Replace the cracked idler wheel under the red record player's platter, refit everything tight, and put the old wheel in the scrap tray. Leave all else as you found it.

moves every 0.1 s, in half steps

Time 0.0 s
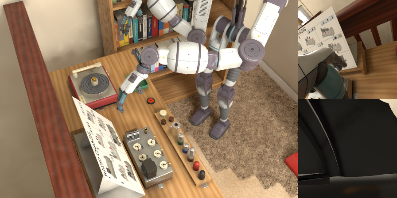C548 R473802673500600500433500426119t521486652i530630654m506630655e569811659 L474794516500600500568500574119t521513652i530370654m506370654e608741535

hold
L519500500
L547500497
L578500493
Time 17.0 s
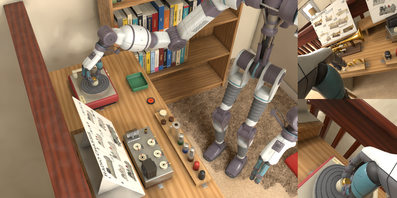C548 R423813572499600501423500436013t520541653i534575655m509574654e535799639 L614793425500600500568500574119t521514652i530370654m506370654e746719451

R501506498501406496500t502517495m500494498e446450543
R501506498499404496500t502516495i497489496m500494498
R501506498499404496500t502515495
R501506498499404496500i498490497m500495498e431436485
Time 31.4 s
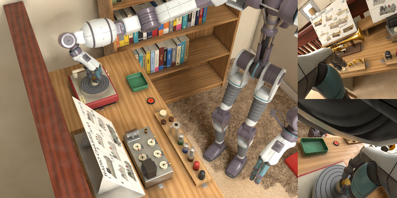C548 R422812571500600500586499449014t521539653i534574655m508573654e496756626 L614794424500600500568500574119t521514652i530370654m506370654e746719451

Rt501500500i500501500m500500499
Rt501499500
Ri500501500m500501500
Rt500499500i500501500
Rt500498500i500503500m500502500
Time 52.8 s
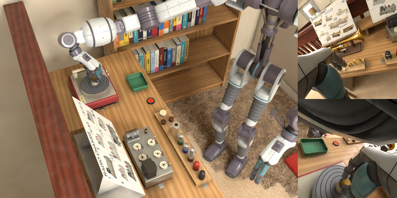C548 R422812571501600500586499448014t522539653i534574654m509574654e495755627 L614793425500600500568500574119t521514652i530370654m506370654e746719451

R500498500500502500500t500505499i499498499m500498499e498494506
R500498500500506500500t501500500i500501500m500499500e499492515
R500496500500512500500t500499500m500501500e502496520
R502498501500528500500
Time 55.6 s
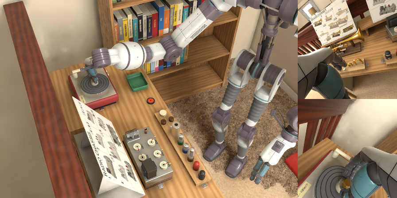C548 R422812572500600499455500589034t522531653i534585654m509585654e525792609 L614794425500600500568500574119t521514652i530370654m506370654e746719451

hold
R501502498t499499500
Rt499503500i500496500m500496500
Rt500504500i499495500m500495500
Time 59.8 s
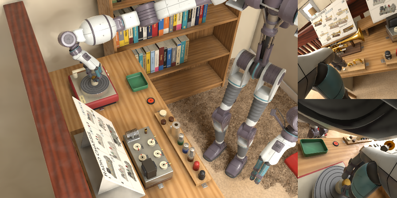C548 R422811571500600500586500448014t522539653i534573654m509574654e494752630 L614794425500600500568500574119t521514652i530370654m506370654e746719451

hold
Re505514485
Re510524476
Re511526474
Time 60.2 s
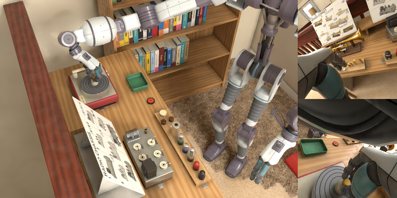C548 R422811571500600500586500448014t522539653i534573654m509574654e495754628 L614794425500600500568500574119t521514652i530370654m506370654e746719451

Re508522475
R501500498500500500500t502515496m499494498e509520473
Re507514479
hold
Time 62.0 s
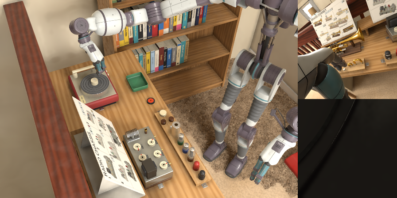C548 R429805581500600501553501415014t522539653i534573654m508574654e506765653 L614794424500600500568500574119t521514652i530370654m506370654e746719451

R517500525498538499500
R517500525500538500500
R517502525499538502500
R518502523497538501500
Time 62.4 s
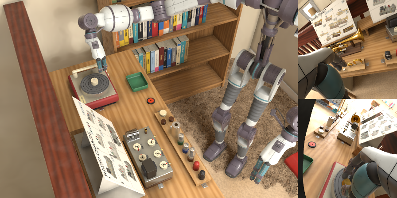C548 R432805586500600501527501404014t522539653i534573654m508574654e514770665 L614794425500600500568500574119t521514652i530370654m506370654e746719451

R520500523498538499500
R517500525498536499500
R517500525500536500500
R518502523500538500500
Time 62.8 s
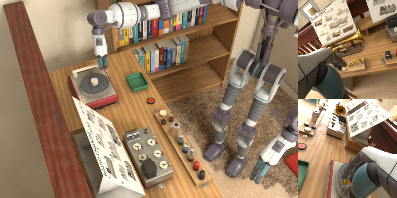C548 R436805591501600500500500400014t522539653i534573654m508574654e523774675 L614794425500600500568500574119t521514652i530370654m506370654e746719451

R518500523499538502500
R518500523499538502500
R517500525500538500500
R517500525500536500500
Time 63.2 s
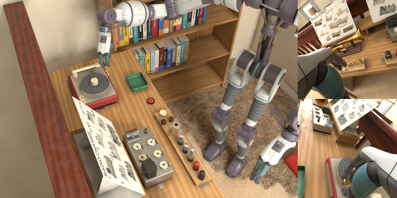C548 R440805596500600500472500404014t522539653i534573654m508574654e532778682 L614794425500600500568500574119t521514652i530370654m506370654e746719451

R517500525500536500500
R518502523500538500500
R519504525500538500500
R523510531499534502500
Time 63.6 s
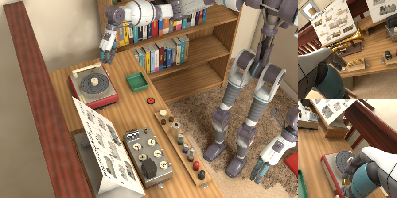C548 R443805601501600500450500414014t522539653i534573654m508574654e542783686 L614794425500600500568500574119t521514652i530370654m506370654e746719451

R531530540499522502500
R535554546
R526582536
R512598521
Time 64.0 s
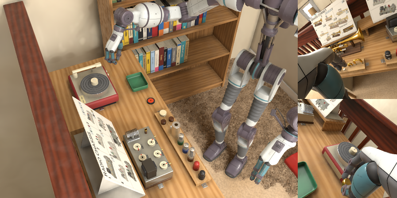C548 R449815610500600499439499421014t522539653i534573654m508574654e555789690 L614794425500600500568500574119t521514652i530370654m506370654e746719451

R506608506e539532484
R502604501t501514496i498492498m500493497
R501588498
R500566500
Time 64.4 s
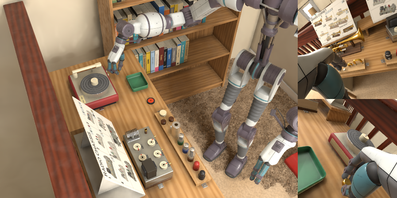C548 R450837611501600500439500421014t521539653i534573655m509574654e561794687 L614794424500600500568500574119t521514652i530370654m506370654e746719451

R500544500
R500532500
R500516500
R502514501
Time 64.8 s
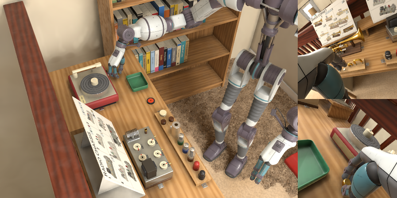C548 R450842611500600499439499421014t521539653i534573655m509574654e562795685 L614794425500600500568500574119t521514652i530370654m506370654e746719451

hold
hold
Rt501511497i499495498m500495498
Rt500504499i500498499m500498499
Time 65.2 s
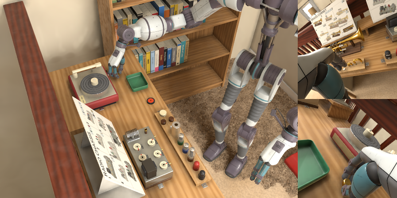C548 R450842611500600500439500421014t521539653i534573654m509574654e562795685 L614794425500600500568500574119t521514652i530370654m506370654e746719451

Rt500499500i500501500m500501500
hold
Rt500499500i500501500
Rt500498500i500502500m500501499
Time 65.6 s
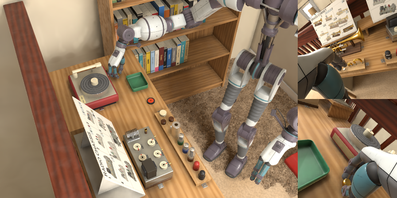C548 R450842611500600500439500421016t521539652i534574654m509576655e562795685 L614794424500600500568500574119t521514652i530370654m506370654e746719451

Rt500496500i500504500m500503499
Rt501491501i500511501m500509500
Rt501485502i500517501m500514501
Rt501480502i500520501m500517501
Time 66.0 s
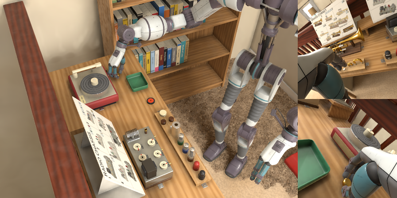C548 R451842611500600499439499421023t521537652i533580654m509580653e562796686 L614794425500600500568500574119t521514652i530370654m506370654e746719451

Rt501479502i500518501m500517501
Rt501480501i500513500m500516500
R492510497t501483501i500508500m500515500
R493496496t501484501i500504500m500515500
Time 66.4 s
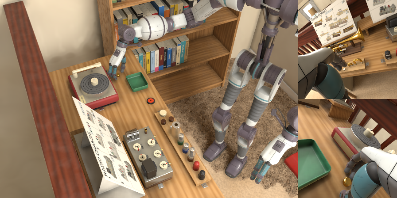C548 R451842612500600499439499421046t522525652i533596654m509585653e563796686 L614793425500600500568500574119t521514652i530370654m506370654e746719451

R491474495501502498500t500498502i500499501m500507502
R489442494t499506501i500496501m500503502
R489410494500506500500t499508500i500496500
R498402499501512498500t499506500i500495500m500499500e481486506
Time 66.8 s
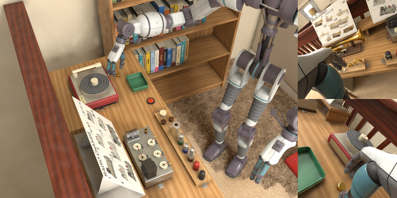C548 R450832611500600499438499422049t521524654i533594655m509590655e560793688 L614793424500600500568500574119t521514652i530370654m506370654e746719451

R498396499501518498500i500495500
R490394486500522500500t500505499i500498500m500497499
R479404470500524500500t500501500i500498500m499500500
R462432445501522498500m500501500
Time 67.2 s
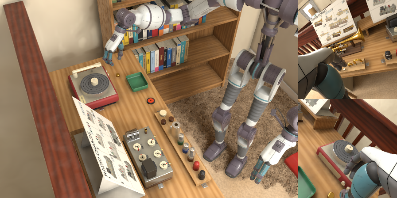C548 R448811608500600499427499432041t521528653i533590655m509588654e554791686 L614793425500600500568500574119t521514652i530370654m506370654e746719451

R445458425501522498500m500501500
R436482413502522501500
R435494411501522503500
R438500409499522502500
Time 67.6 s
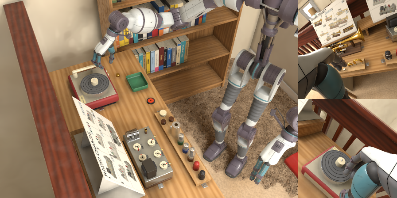C548 R436805591501600500417501445042t521527654i533589655m509589654e538790673 L614794424500600500568500574119t521514652i530370654m506370654e746719451

R439502410499522502500e448508404
R444512416499520502500
R451528427499516502500
R470544456
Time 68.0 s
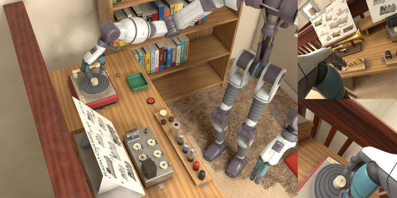C548 R424808574502600500410501457042t521527654i533589655m509589654e529790654 L614794424500600500568500574119t521514652i530370654m506370654e746719451

R489550484
R500546500
R502538501
R502524501
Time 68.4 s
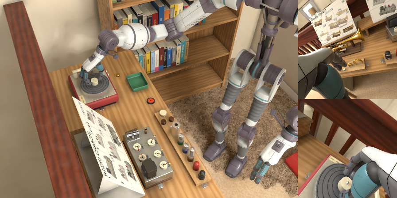C548 R422817572501600500409501458042t521527654i533589655m509589654e530793652 L614793425500600500568500574119t521514652i530370654m506370654e746719451

hold
hold
hold
Rt500503500i500498500m500499500
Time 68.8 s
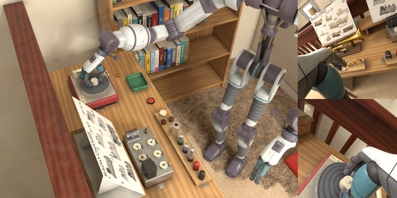C548 R423818572501600500409500458042t521527654i533589655m509589654e531793652 L614794424500600500568500574119t521514652i530370654m506370654e746719451

Rt500506500i500495500m500495500
Rt500506500
Rt500501500i500495500m500495500
Ri500495500m500495500
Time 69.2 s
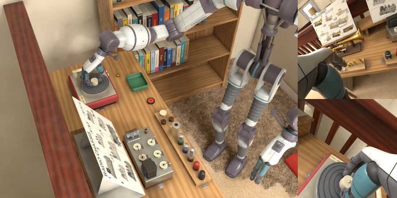C548 R423818572501600500409500458033t521530654i533583655m509584655e531793652 L614794425500600500568500574119t521514652i530370654m506370654e746719451

Ri500495500m499500500
Rt501508498i500498499m500498499
Rt502522495i499493498m500492497
R500500500t503528492i499489497m500488496
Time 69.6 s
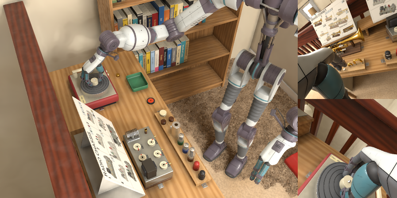C548 R423818572501600500409500458030t522533653i533581654m509583654e531793652 L614794425500600500568500574119t521514652i530370654m506370654e746719451

Rt502526493
R498496499t502524493
R498484499t502528491i498488496m499487495
R498464499t503531489i498487495m499485494
R497438501t503535488i497485495m499484494
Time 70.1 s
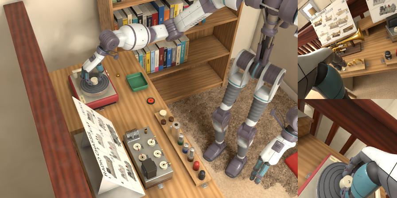C548 R423815572501600500409501458028t522533653i534580654m509582654e530793652 L614794425500600500568500574119t521514652i530370654m506370654e746719451

R501418498
R513410485t503534488i498486496
R530416468
R552446446
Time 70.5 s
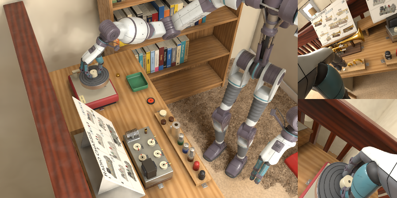C548 R425799569500600499409500458027t522534653i534580654m509583655e526789651 L614793425500600500568500574119t521514652i530370654m506370654e746719451

R571476427
R580496417
R580498417
R578496419500500500500
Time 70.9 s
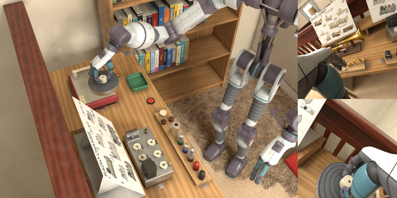C548 R441796553500600500409500458027t522534653i534580654m509583655e528793643 L614794424500600500568500574119t521514652i530370654m506370654e746719451

R578498419
R578500419
R577508420
R568534430
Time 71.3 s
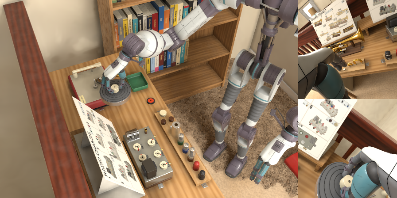C548 R455796538500600500409500458027t522534653i534580654m509583655e532798633 L614794425500600500568500574119t521514652i530370654m506370654e746719451

R552564446
R529592470
R512606489
R503606499i497485495m500483492
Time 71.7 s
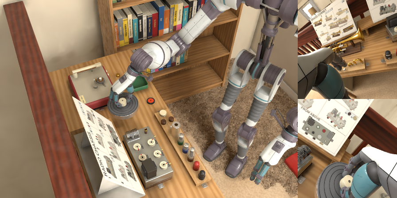C548 R465814528501600500409501458027t522534653i534580654m509583655e540804631 L614794424500600500568500574119t521514652i530370654m506370654e746719451

R499600502
R499576502
R502554501
R500534500
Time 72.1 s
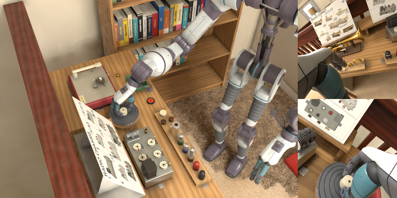C548 R465831528501600500409501458027t522534653i534580654m509583654e546807634 L614794424500600500568500574119t521514652i530370654m506370654e746719451

R499526502
R499512502
hold
hold
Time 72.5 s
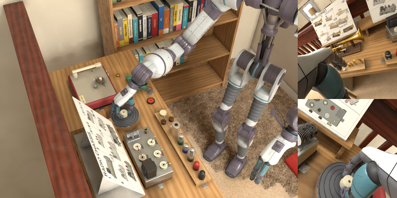C548 R465834528501600500409500458027t522534653i534580654m509583654e547807634 L614794425500600500568500574119t521514652i530370654m506370654e746719451

R500502500t502525492i498489496m499487495
Rt500509498i499496499m500495499
Rt500499500i500501500m500501500
hold
Ri500501500
Rt500499500m500501500
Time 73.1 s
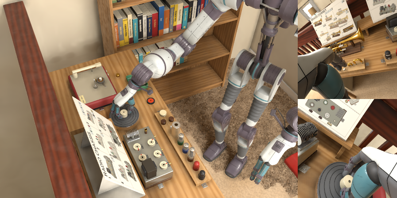C548 R465835528501600500409500458032t522532653i535582654m509585654e547807634 L614794425500600500568500574119t521514652i530370654m506370654e746719451

Rt500498500i500503500m500502500
Rt500493500i499507500m500507500
Rt500493500i499509500m500507500
Rt500496500i499505500m500504500
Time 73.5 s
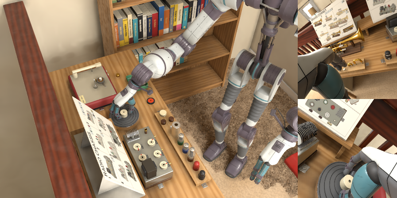C548 R465835528501600500409501458046t522525653i534590654m509592654e547807634 L614794425500600500568500574119t521514652i530370654m506370654e746719451

R500496500m500499500
R500478500
R497456501
R493434508
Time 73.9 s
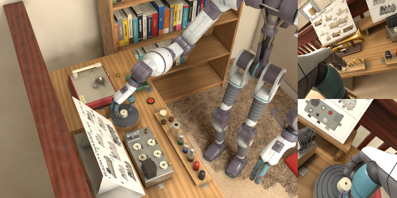C548 R464828529500600500409500458046t521525653i533591654m509591654e546807634 L614794424500600500568500574119t521514652i530370654m506370654e746719451

R487426519e468482508
R482434528
R478452533
R484474522
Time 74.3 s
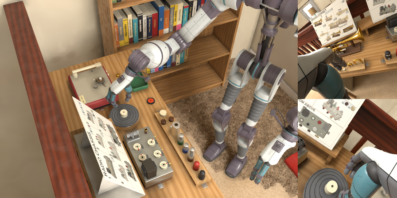C548 R461816534500600500409500458046t521525653i533591654m509591654e540803636 L614794425500600500568500574119t521514652i530370654m506370654e746719451

R493490508
hold
hold
hold
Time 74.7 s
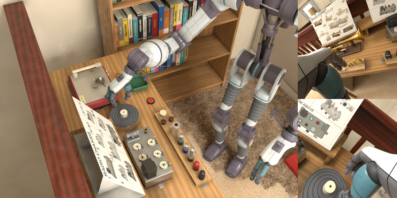C548 R460816534501600500409500458046t521525653i533591654m509591654e540803637 L614794424500600500568500574119t521514652i530370654m506370654e746719451

Rt500496501i499506502m499495498
Rt500485502i496518503m498480485
Rt500472501i493529501m498466461
Rt500468498i491529497m500473451
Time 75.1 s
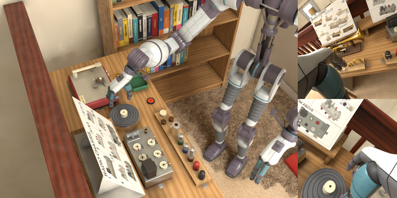C548 R460816535501600500409500458060t521509655i529611657m507567634e540803637 L614794425500600500568500574119t521514652i530370654m506370654e746719451

Rt500477496i492519495m501488460
Rm501497483
Rt500496499m501499493
Rm500500496
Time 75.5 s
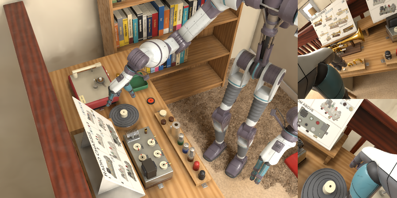C548 R460816535501600500409500458084t521486652i522627654m508554595e540803637 L614794425500600500568500574119t521514652i530370654m506370654e746719451

hold
hold
R495476509500508500500t500502501i500498501
R490454518500518500500t500505501i500494501
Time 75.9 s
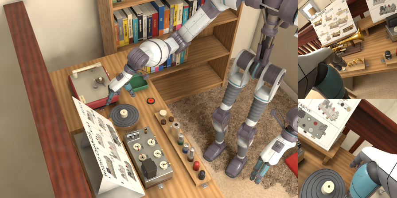C548 R460813536500600500408500462083t521487652i522626654m508554593e539803636 L614794425500600500568500574119t521514652i530370654m506370654e746719451

R482450530500528500500t500508501i500491501
R477470539500534500500t500510501i500490500
R472484545500538500500t500511501i500491500
R470492547502538501500i500491500
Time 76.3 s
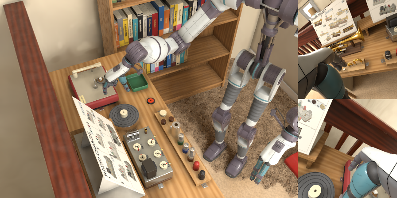C548 R455807544501600499401500485063t521501655i522612655m508554593e539803634 L614794425500600500568500574119t521514652i530370654m506370654e746719451

R469498549502538501500i500490499
R469500549502540501500t500502498i500489493
R471500547502540501500t500506499i501490488
R471500547502538501500t500509500i502491484e494496492
